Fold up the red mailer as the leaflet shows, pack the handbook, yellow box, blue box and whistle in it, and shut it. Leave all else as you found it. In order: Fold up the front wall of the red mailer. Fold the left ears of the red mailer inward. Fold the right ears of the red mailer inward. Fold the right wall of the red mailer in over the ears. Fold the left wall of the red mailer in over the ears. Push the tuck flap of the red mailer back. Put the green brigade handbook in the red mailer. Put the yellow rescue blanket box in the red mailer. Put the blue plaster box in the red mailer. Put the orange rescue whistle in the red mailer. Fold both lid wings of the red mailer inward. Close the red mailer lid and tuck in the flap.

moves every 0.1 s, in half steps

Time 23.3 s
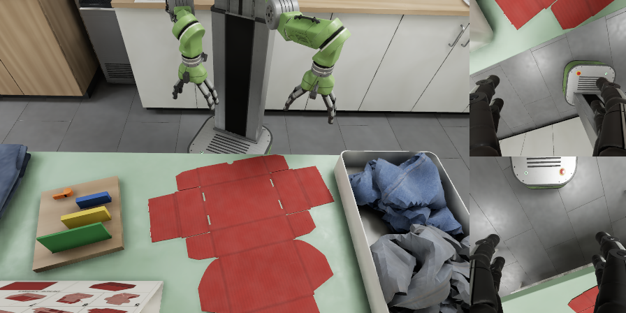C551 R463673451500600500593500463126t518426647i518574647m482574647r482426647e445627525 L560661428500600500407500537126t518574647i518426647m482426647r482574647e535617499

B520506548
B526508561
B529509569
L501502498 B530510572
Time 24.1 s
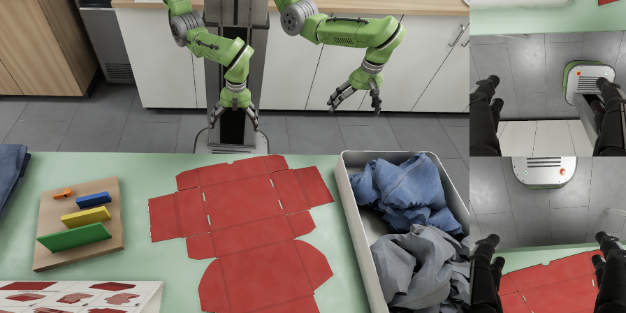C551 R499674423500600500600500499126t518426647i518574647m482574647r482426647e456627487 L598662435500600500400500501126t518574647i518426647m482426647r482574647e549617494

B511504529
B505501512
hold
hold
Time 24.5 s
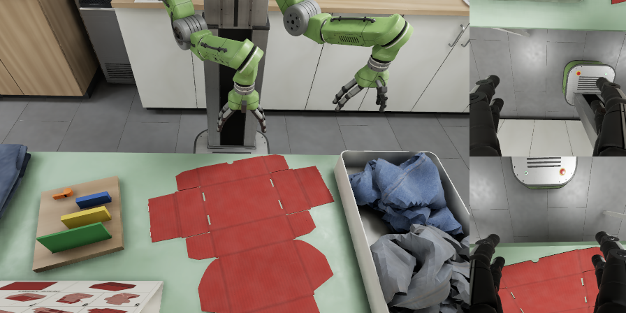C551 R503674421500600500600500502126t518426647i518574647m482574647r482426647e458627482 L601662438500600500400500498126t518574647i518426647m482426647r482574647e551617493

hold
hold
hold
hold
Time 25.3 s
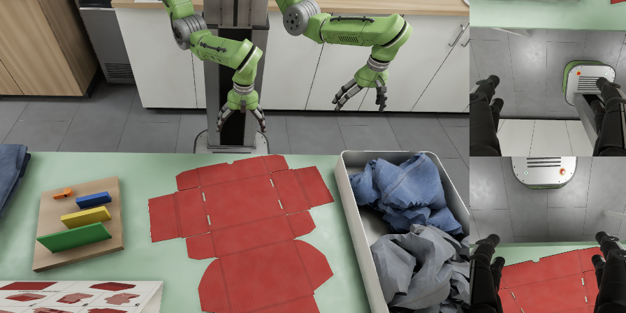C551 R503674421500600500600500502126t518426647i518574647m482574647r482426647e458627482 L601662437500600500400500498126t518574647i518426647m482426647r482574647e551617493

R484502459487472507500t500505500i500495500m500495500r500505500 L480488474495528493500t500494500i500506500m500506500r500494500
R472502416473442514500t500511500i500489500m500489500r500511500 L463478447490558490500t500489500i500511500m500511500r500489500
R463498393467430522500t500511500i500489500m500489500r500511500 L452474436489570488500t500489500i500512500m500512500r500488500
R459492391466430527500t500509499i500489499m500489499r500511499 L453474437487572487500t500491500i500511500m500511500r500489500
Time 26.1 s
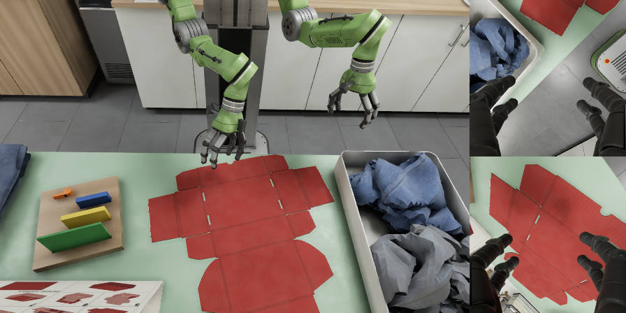C551 R488668380481587454557548566090t518445647i518552647m482552647r482448647e460626475 L585653413508598480438520576092t518555647i518448647m482448647r482552647e550622490

R453440386459450554500t500499500i500494500m500494500r500506500 L456476437487570487500t500501500i500506500m500506500r500494500
R453426386455456556500t500510501i500477499m500477499r500523499 L454476435487570487500t500490501i500524499m500524499r500477499
R458412392454460558500t500502500i500501500m500501500r500499500 L456482437487572487500t500498500i500500499m500500499r500500499
R465402400454464561500t500502500i500506500m500506500r500494500 L456488437488572486500t500497499i500494500m500494500r500506500
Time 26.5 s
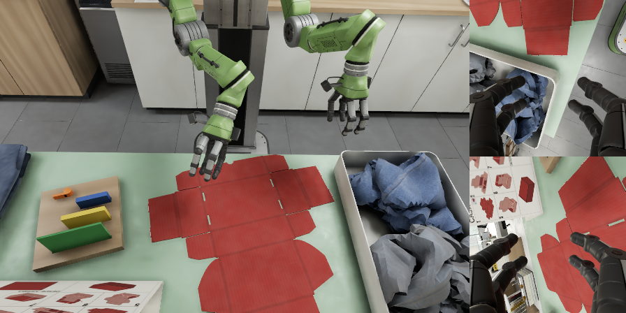C551 R479655358471563427516578561071t518452647i518539647m482539647r482461647e461626471 L576649400505595470479530593071t518548648i518461647m482461647r482539647e551624484

R477394410453468562500t500498499i500511500m500511500r500489500 L456500437490570484500
R487392420454468563500 L459512436489568481500i500495500m500495500
R501390432459468564500 L460522435491568480500
R514394444462468567500 L460528435490570477500
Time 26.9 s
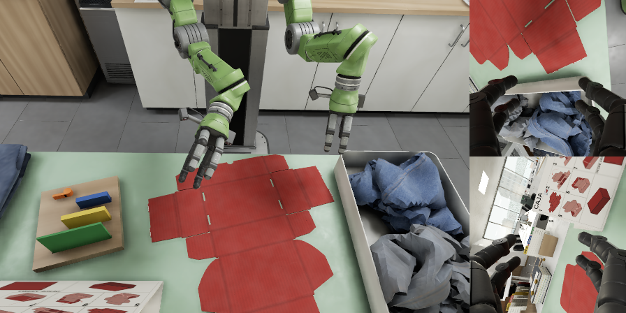C551 R477629338472519406461587530083t518450646i518549647m482549647r482451647e461626467 L566652384499592462536536586083t518549646i518450647m482450647r482550647e551626477

R525402459462468570500 L460532435490570477500
R532412472465470572500 L460534435490568477500
R529422483471478574500 L460534435490568477500
R522432489474486577500 L460534435490568474500
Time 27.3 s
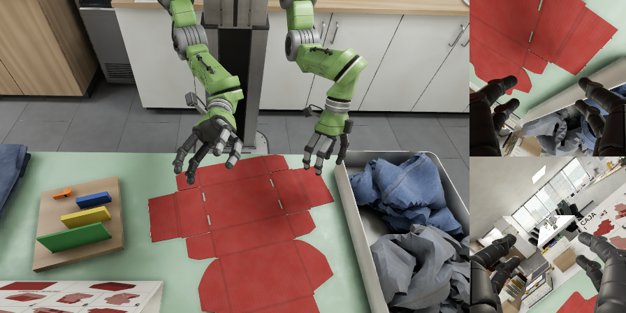C551 R483610332488488401418557503084t518450646i518549647m482549647r482451647e461626465 L558659370494590458578530554084t518549646i518450647m482450647r482550647e550628469

R507442491476496578500 L461534433490568474500
R498450490479504578500 L461534433490568477500
R492456491479510578500 L461534433490570477500
R495462491482512577500 L465532438490564477500
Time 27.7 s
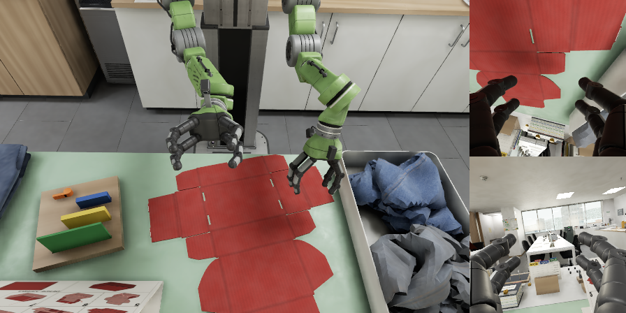C551 R484600329497470405400504501084t518450646i518549647m482549647r482451647e460627462 L550666355489589456598516508084t518549646i518450647m482450647r482550647e550627460

R498470493482514577500 L479520463494540485500
R502476494484514577500 L490506490
R505484494486514578500
R506490492489514578500 L501498506499500502500
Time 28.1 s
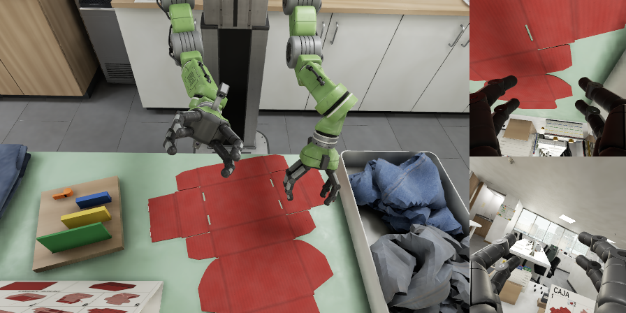C551 R484596327507462408414450514084t518450646i518549647m482549647r482451647e458628459 L547668352487589456599512496084t518549646i518450647m482450647r482550647e549626456

R507500491492514581500
R506510487495514580500
R498528483502514578500
R491542483508516576500
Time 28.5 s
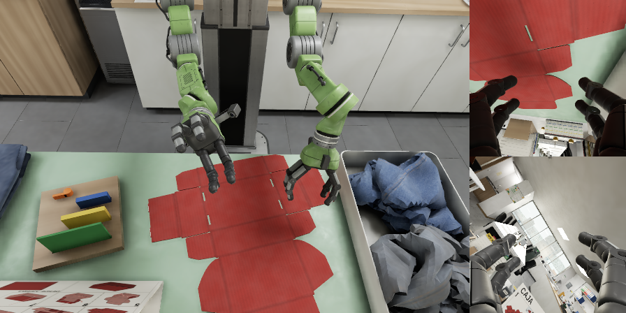C551 R485601323518469407457412521084t518450646i518549647m482549647r482451647e457629457 L548668352487589456599513496084t518549646i518450647m482450647r482550647e549626456

R484550485513514567500
R482550488516512554500
R480552489518512548500
R479554491519510546500
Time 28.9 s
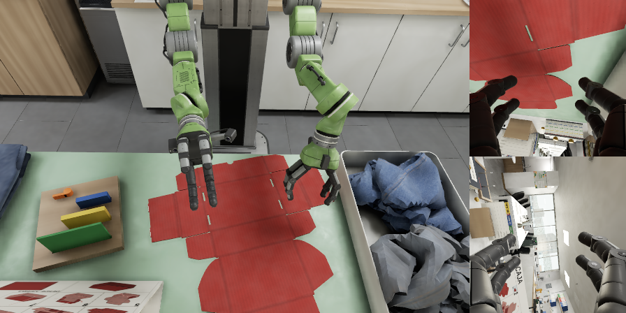C551 R481613320519487403497401512084t518450646i518549647m482549647r482451647e455626457 L548668352487589456599513496084t518549646i518450647m482450647r482550647e549626456

R476556491519510546500
R476556491521506545500
R477556494522504543500
R478552498520500539500
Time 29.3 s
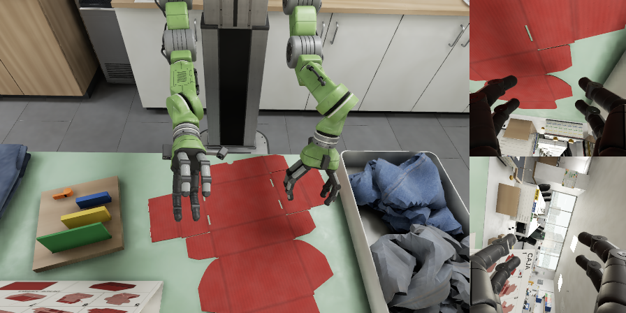C551 R477625318516508402529404497084t518450646i518549647m482549647r482451647e454625457 L548668352487589456599513496084t518549646i518450647m482450647r482550647e549626456

R479548501518498538500
R479550501520498539500
R479558504525494546500
R479568507529490554500
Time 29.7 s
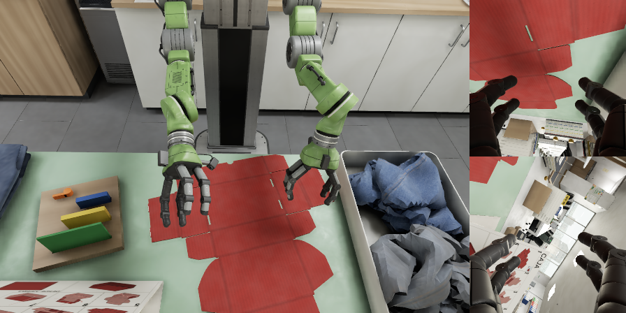C551 R472638318514528405557419484084t518450646i518549647m482549647r482451647e453623455 L548668352487589456599513496084t518549646i518450647m482450647r482550647e549626456

R484576513531482558500
R494578521532472562500
R502576527535464562500
R505572532534458560500
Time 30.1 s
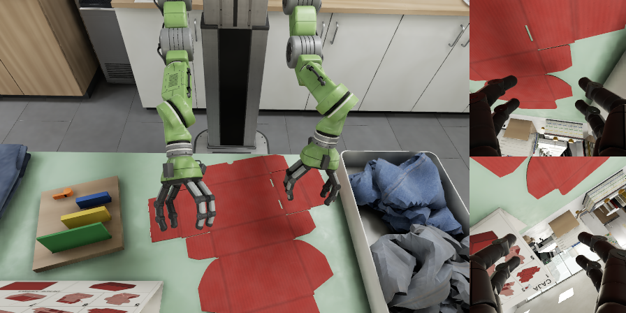C551 R471655323514556418589456486084t518450646i518549647m482549647r482451647e453621452 L548668352487589456599513496084t518549646i518450647m482450647r482550647e549626456

R507568536533454557500
R506564538533448555500
R505546529527458540500
R502522517513478518500
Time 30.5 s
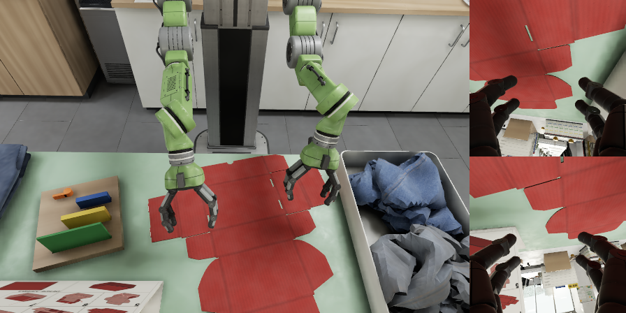C551 R473668330515575436599489510084t518450646i518549647m482549647r482451647e453618447 L548668352487589456599513496084t518549646i518450647m482450647r482550647e549626456

hold
hold
R499496502
hold
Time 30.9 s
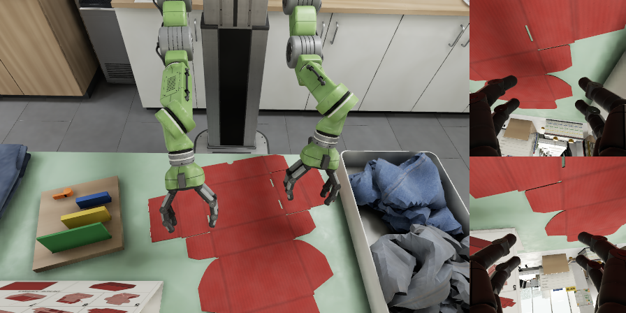C551 R473668330515576437599489511084t518450646i518549647m482549647r482451647e453617447 L548668352487589456599513496084t518549646i518450647m482450647r482550647e549626456

hold
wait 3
R499496504 L500496503
hold
hold
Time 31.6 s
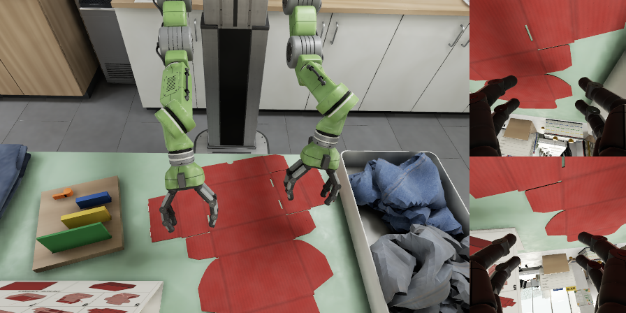C551 R473668330515576437599489511084t518450646i518549647m482549647r482451647e453617447 L548668352487589456599513496084t518549646i518450647m482450647r482550647e549626456

L498498503
hold
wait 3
R500500503 L500500503
R500508503e501508496 L500508503e500510497
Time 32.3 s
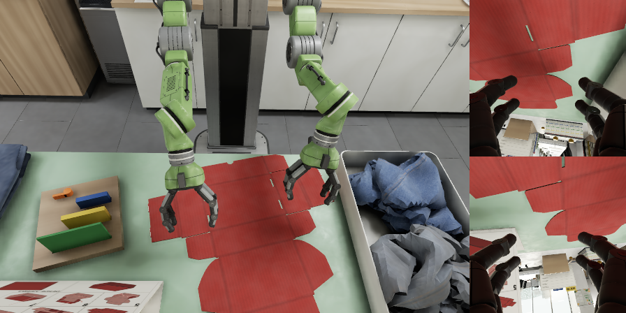C551 R473668330515576437599489511084t518450646i518549647m482549647r482451647e453617447 L548668352487589456599513496084t518549646i518450647m482450647r482550647e549626456

R500524503e501524496 L500524503e500526497
R499542502e501540496 L499540502e500538497
R499550502e501544496 L500550500e500544497
R499550502e500544497 L500550500e500546497
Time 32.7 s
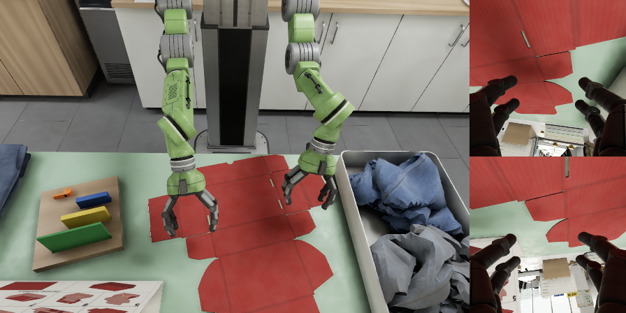C551 R473676330515576437599489511084t518450646i518549647m482549647r482451647e453624447 L548676352487589456599513496084t518549646i518450647m482450647r482550647e549633456

R500542503e500544497 L499542502e500544497
R500526503e500538497 L500526503e500536497
L500510503
hold
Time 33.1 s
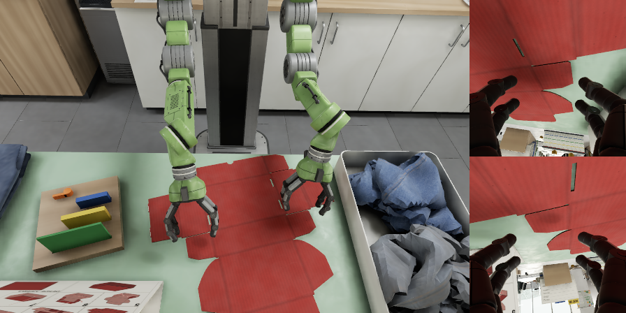C551 R473682330515576437599489511084t518450646i518549647m482549647r482451647e453632447 L548683352487589456599513496084t518549646i518450647m482450647r482550647e549641456

hold
hold
R499500502
R500506497 L500506500
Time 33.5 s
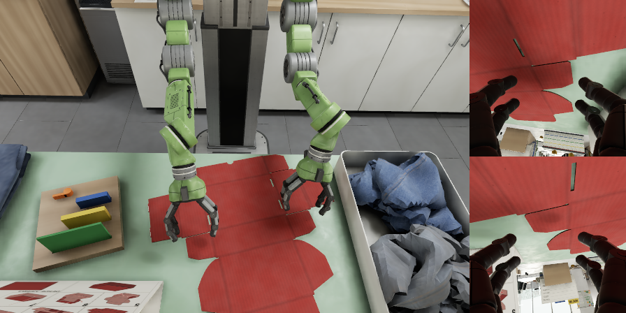C551 R473682330515576437599489511084t518450646i518549647m482549647r482451647e453632447 L548682352487589456599513496084t518549646i518450647m482450647r482550647e549640456

R501526480 L501526496498500499500
R504540470 L503540493
R502538478 L502538494
R499528494 L501528498
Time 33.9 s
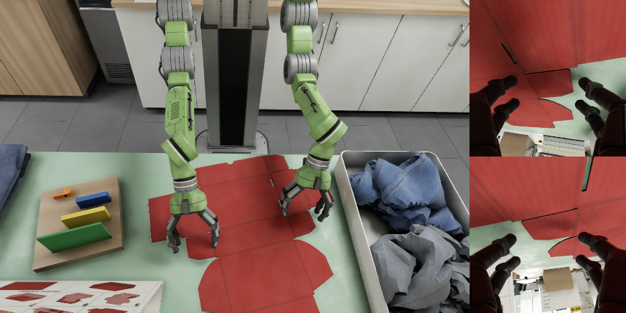C551 R473690325515576437599489511084t518450646i518549647m482549647r482451647e454630441 L548690350487589456599512496084t518549646i518450647m482450647r482550647e550641455

R498520503499500502500 L499520504
R499512504 L499514504
hold
Lt501501501
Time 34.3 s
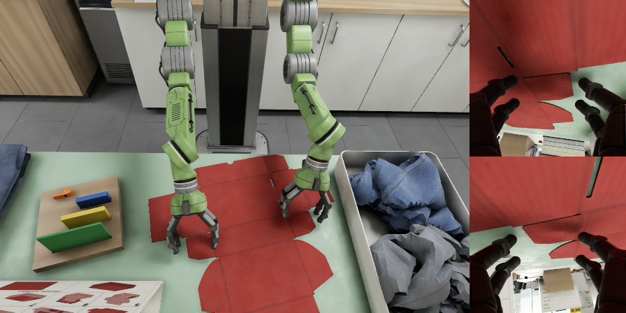C551 R473691325515575436599490511083t518450646i518549647m482549647r482451647e454630441 L548691351488588455599511496083t518549646i518450647m482450647r482550647e549641456

hold
hold
R498508516 L495510516
R493508531t501499501 L489510527t501501500
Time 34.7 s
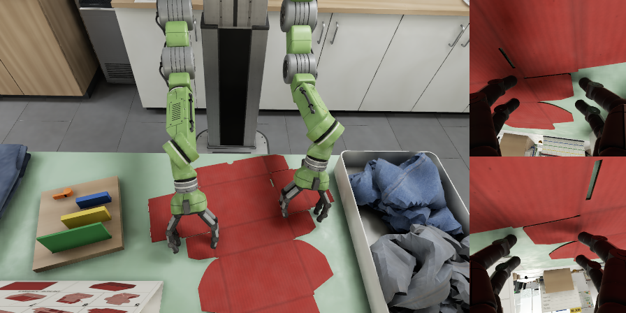C551 R473691326514575436599491511083t517450646i518549647m482549647r482451647e454630442 L548691352488588455599511496085t518551647i518450647m482450647r482550647e549642456

R481508556t502499501 L483510535
R472506577 L478508534
R465508585 L475508531
R465508582 L473508527t502497500
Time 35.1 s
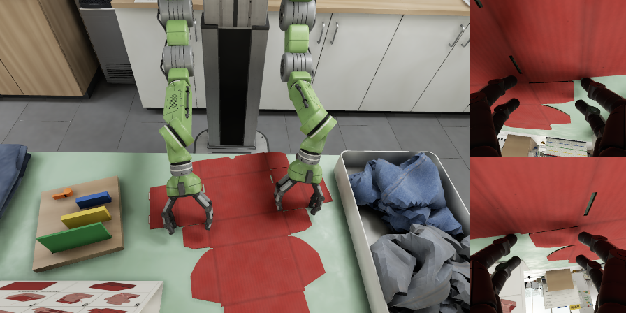C551 R467691341514575436599491511083t518450647i518549647m482549647r482451647e451638456 L544691357488588455599511495087t518553646i518450647m482450647r482550647e548644462

R468508579 L473510524
R468508579 L474510523
R469508580 L473510524t501495501
R470508576t502498499 L473510524t501494501
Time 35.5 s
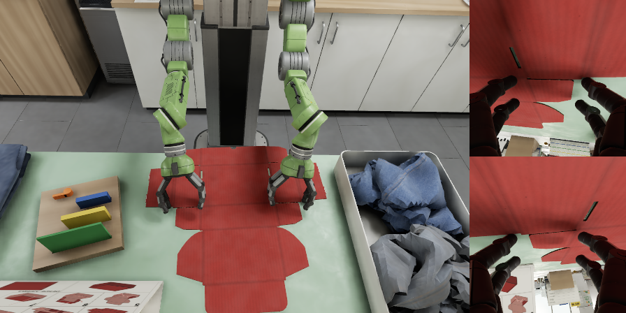C551 R461691356514575436599491511083t518451647i518549647m482549647r482451647e448643472 L539691361489588455599510495087t519553646i518450647m482450647r482550647e546646466

R481508549 L481510518
R493508522 Lt501493501
L496510505
Rt501499500 Lt501493500
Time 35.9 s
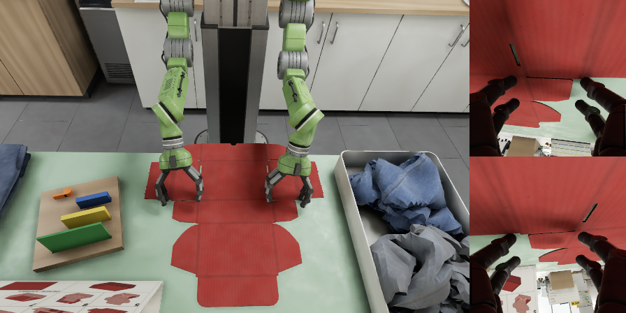C551 R459691360514575436599491511083t519450646i518549647m482549647r482451647e448644478 L537691362489589455599510496086t518552647i518450647m482450647r482550647e545646467

Lt501493500 B499500500
Lt501493500 B490500500
R499508504t500499501 B475500500
B462500500
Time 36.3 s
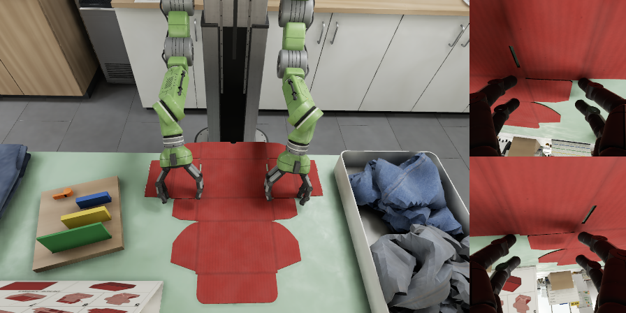C551 R459691365514575436599491512084t518449646i518549647m482549647r482451647e448644482 L537691367489589455599510495082t518548646i518450647m482450647r482550647e545646471

Lt502495501 B459500500
Rt502501500 Lt502498501 B466500500
B482500501
Rt501502500 Lt501501500
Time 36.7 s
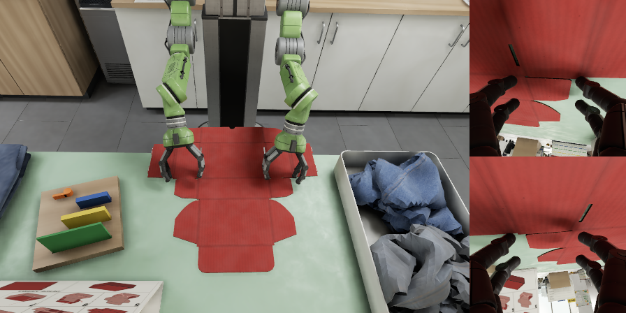C551 R459690381515575435599490511084t519449647i518549647m482549647r482451647e447644496 L537691383488588454599511495079t519545647i518450647m482450647r482550647e545647485

L501512483t500502500
Rt499501500 Lt500503500
Lt500505501
Lt499505501
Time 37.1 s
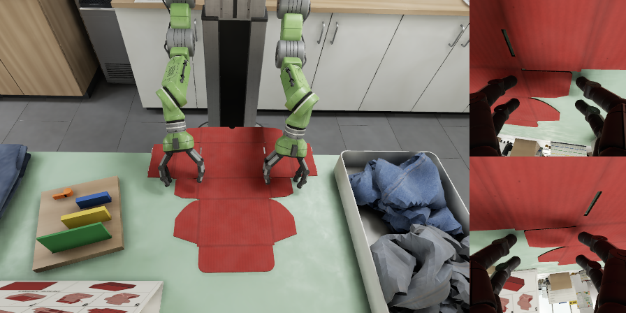C551 R459691377514576436599491511083t518450646i518549647m482549647r482451647e447644495 L537691379489589455599511496080t519546647i518450647m482450647r482550647e545646484

Lt500505501
Lt500506500
Rt501500500
Lt501506500
Rt502500500 Lt501507500
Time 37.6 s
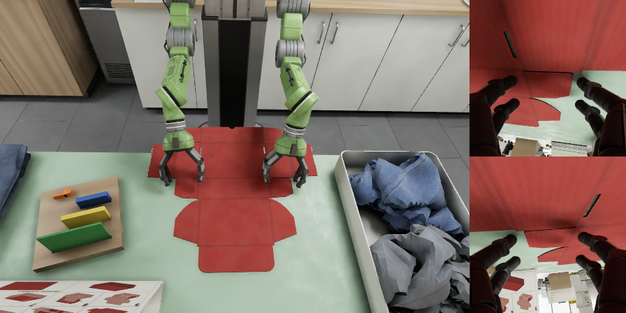C551 R459691378514575436599491511083t518450646i518549647m482549647r482451647e447644495 L536691380488589455599511496081t518547647i518450647m482450647r482550647e545646484

R506484512502500501500t501505500i500495500m500495500r500504500 L502482494500498503500t501498500i500505500m500505500r500496500
R516452538t501510494i500490493m500490493r500510493 L504448483502494507500t500492493i500510494m500510494r500490494
R530436568503502502500t500511492i500488491m500488491r500512491 L505426465501488518500t500489491i500512491m500512491r500489492
R548462597506504505500t500508491i500488486m500488486r500512486 L507444452504478534500t500491491i500512486m500512486r500488487
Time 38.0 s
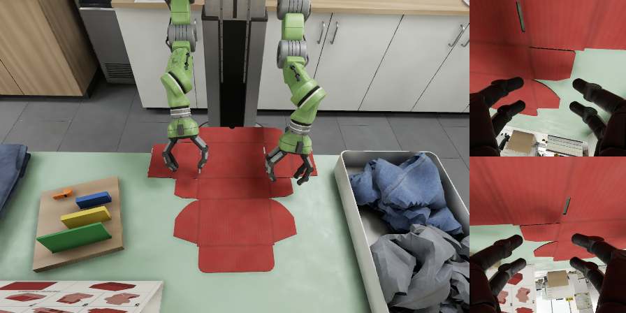C551 R463683387512577437599492510060t519461640i518537640m482537640r482462640e448643501 L537682375483588456598520502061t518539640i518462640m482462640r482539640e546643480

R558492613509504507500t500510489i500489489m500489489r500511489 L509468441506470543500t500495494i500504493m500504493r500495493
R562508614512504507500t500510492i500490493m500490493r500511493 L511484432507468546500t500497496i500504493m500504493r500496493
R564512612512504507500i500490497m500490497r500510497 L509496431508468545500r500498496
R564514612511504506500i500494500m500494500r500506500 L508504432508468547500
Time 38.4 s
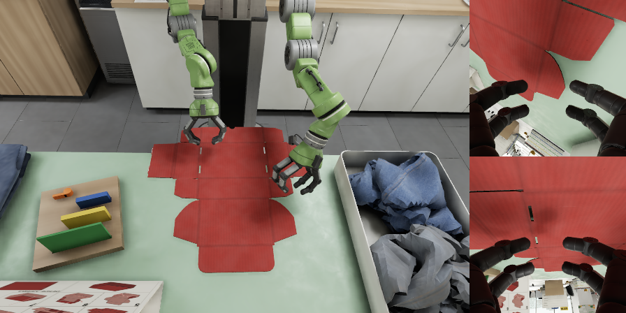C551 R476684410506582443600497506037t519472631i518525630m482525630r482475630e446642516 L538679360466582455583549526051t518535635i518468631m482468631r482532632e551635466

R556528603511504506500t500503499i500495500m500495500r500505500 L508522442506472541500t500499497
R545556585508502506500t500506500 L508554458503480528500t500497496r500500499
R528570558505500504500t500504499i500498499m500498499r500502499 L506564477500488516500t500497501i500505499m500505499r500495498
R513556528t500508497i500490495m500490495r500510495 L503540493501494506500t500501502i500499500m500499500r500500499
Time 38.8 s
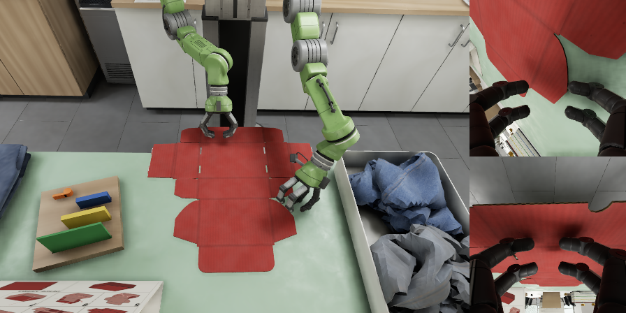C551 R484695425502585447600500504028t519477630i518521630m482521630r482479630e441642523 L540688352456576453569562537046t518532633i518470630m482470630r482530630e555630458

R502536510501500498500t500502500i500499500m500499500r500501500 Lt500500499i500501500m500501500r500499500
R499530504t500502500i500495499m500495499r500505499 Li500498501m500498501r500502501
R499524502t500498502i500504502m500504502r500496502 L488496498495502503500t500499497i500499500m500499500
R499512502t500498502 L468492489486506512500
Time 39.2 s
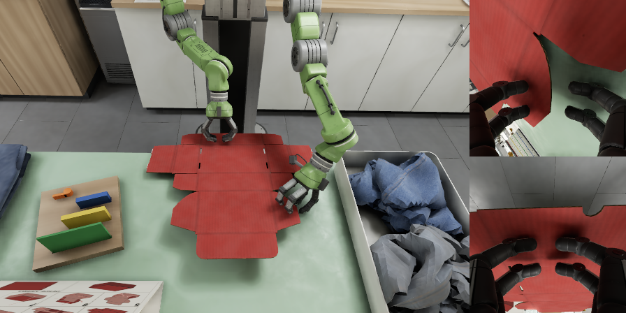C551 R484701426502585447600500504022t519480630i518518629m482518629r482482629e441643523 L538688351455575451568564536048t518532631i518469631m482469631r482531631e555630457

Ri500504502 L451490484479510519500i500499500m500499500
Ri500502501m500502501r500498501 L447492483477512522500
R499488494 L456488485482510519500
R502464481t499499501 L472482490490506510500
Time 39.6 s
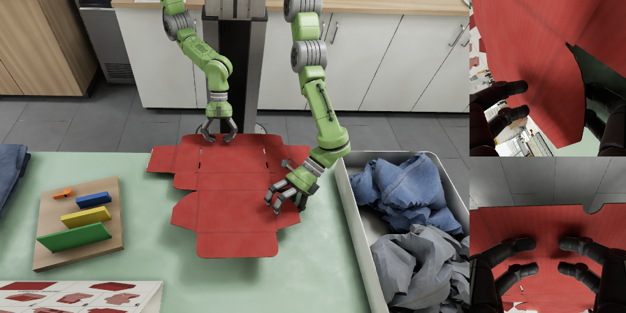C551 R484699425502585447600500504026t519479631i518521631m482521630r482479630e441643523 L528686347442561446560577521048t518532630i518468631m482468631r482532631e554630456

R502448458 L487482497
R504456431 L496490502499500502500
R505476414t500501499
R505496407
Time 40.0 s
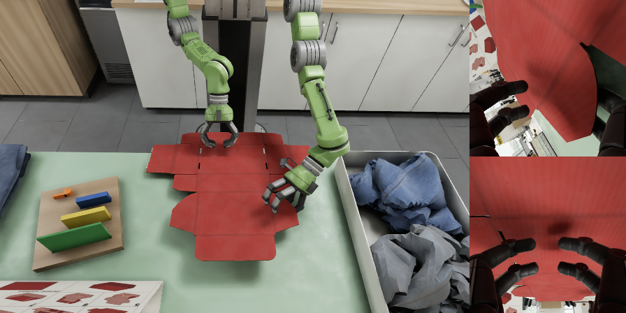C551 R485692412503585447600500505026t518478631i518521631m482521630r482479631e447643513 L527684347441559445559578521048t518532630i518468631m482468631r482532631e554630456

R503516423 L500496500493500499500
R501528457 L497486500476496498500
R500528487 L496472505463502496500r500500499
R499520502 L497458513459520488500
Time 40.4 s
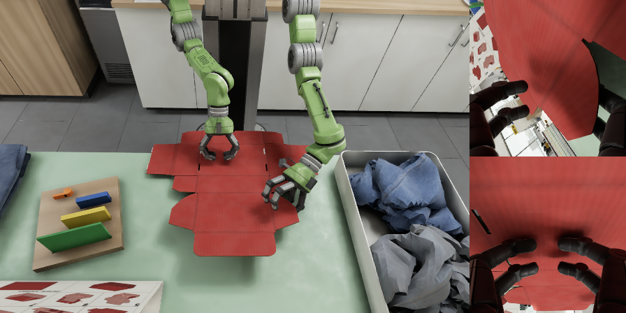C551 R486695401503585447600500504024t518480629i518520629m482521631r482479631e451643504 L527682347442552437560579509048t518532630i518468631m482468631r482533631e553635462

Rt500499502 L502448517459538478500
R498520503t501499503i500502503 L504448521458550469500
L506448531456558459500
Rt501499504i500503504 L509448543454562448500
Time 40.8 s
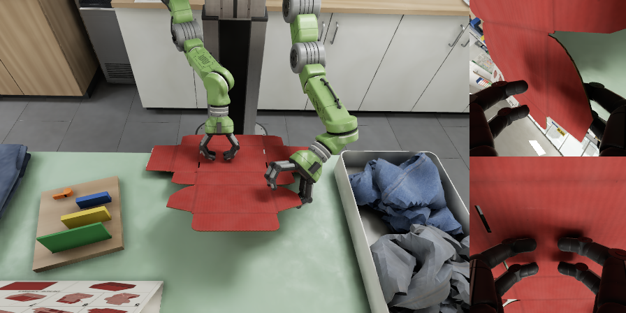C551 R486695401502585447600500505024t519480628i518520628m482521631r482479631e452643504 L528670353432547445572556459048t518532630i518468631m482468631r482533631e555636463

L512450556456568439500r500498499
Rt500498505i500504505 L516454567461574430500r500497499
L519460572469574424500r500497500
L521466576478572418500r500496500
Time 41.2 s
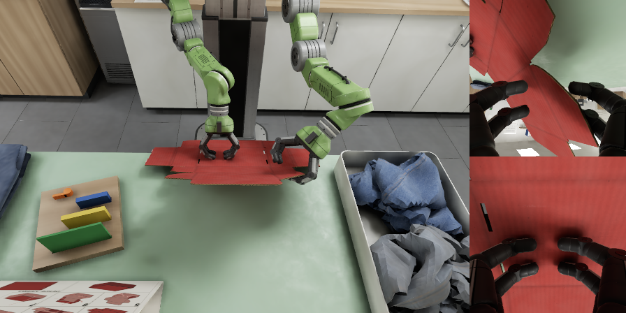C551 R486694401502585447600500505024t519480629i518520629m482521631r482479631e452643504 L532661368437569463554505416048t518532630i518468631m482468631r482534631e556635464

Rt500497506i500505506 L522468579486566415500
L519470585494558411500r500495499
Rt500497506 L513476590500546413500
Rt500497506i500506506 L508484596504530418500r500493498
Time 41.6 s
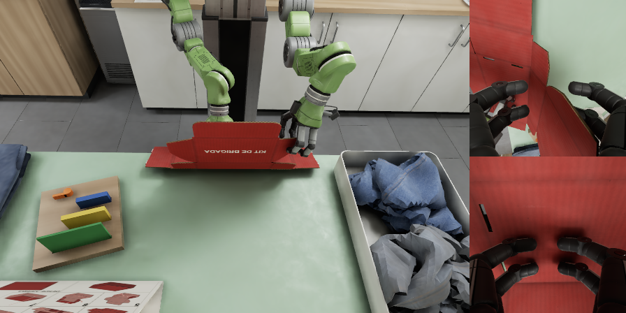C551 R486694401502585447600500505023t519480630i518519629m482521631r482479631e452643504 L537656386477594475514478403048t518532630i518468631m482468631r482533631e549634467

Ri500507506 L501494601503516436500
Rt500496506 L497506606501506460500
Ri500507506 L497520606501500480500r500496499
L496534602499498492500
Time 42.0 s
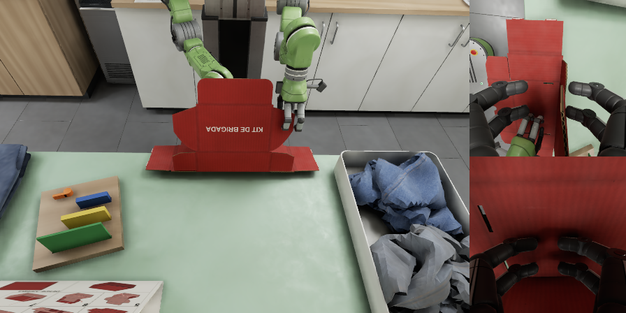C551 R486694401502585447600500505023t519481631i518520631m482521631r482479631e452643504 L537657408500597474504474403048t518532630i518468631m482468631r482531631e543640484

Rt500495505i500508505 L497534580
Rt500494505 L498522544501500498500
L501502496503500500500r500498499
Ri500509504 L507478444510500500500
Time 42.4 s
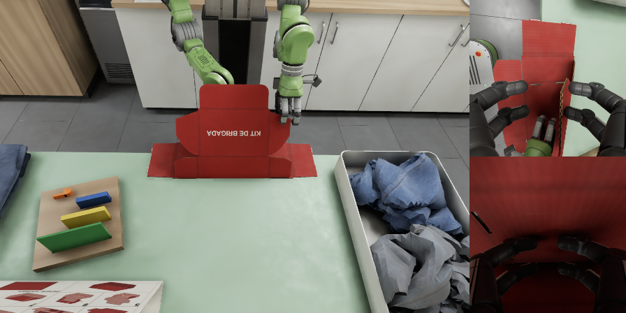C551 R486695401503585447600500504023t519481631i518520631m482521631r482479631e452643504 L537660414501597475504475403048t518532630i518468631m482468631r482529630e543644495

Rt500493504 L512466405516500500500r500500499
Ri500509504 L516468387517500501500r500501500
L517480383516500502500
L518494381510500500500r500501501
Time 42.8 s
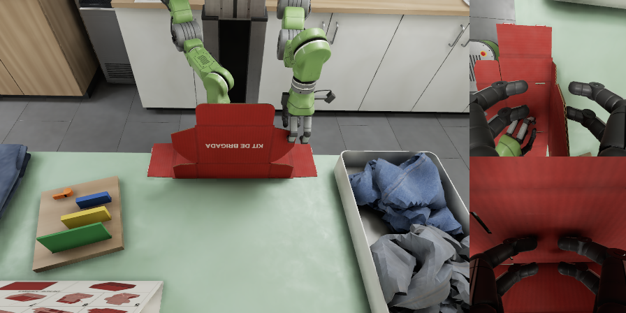C551 R486695401503585447600500504023t518480631i518520631m482521631r482479631e452643504 L540655392500599487504487401048t518532630i518468631m482468631r482530630e543630471

Rt499492504i500510504 L518510384r500501501
L520526385500500500500r500501501
L532534395497500500500r500501501
Rt500493504i500510504 L559532414493500499500r500501500
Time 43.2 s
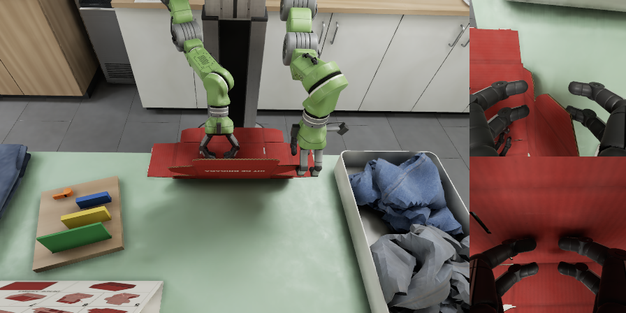C551 R486695401503585447600500504026t518479631i518521630m482521631r482479631e452643504 L546660369500599490504490401048t518532630i518468631m482468631r482532631e545621451

Rt500493504 L563522440
L539510470
hold
Rt500494504 L502500501
